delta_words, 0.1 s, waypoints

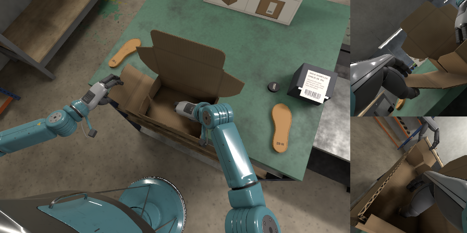R -7 688 246, 8 98 17, -85 -2 52, 60, tips 16 9 124, 21 85 125, 4 84 125. L -274 619 332, 40 75 53, -46 66 -59, 47, tips 15 -15 124, 21 -77 125, 4 -78 126. Base. Camera 707, -8 94 33, 100 8 0

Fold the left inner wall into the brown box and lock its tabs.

R right 1 down 11 near 4 tipleft 1 close 1t509501500i501498500m500500500 L right 31 up 28 near 11 tipnear 9 cw 13 tipleft 9 close 1t500499500m500498500 B500499501
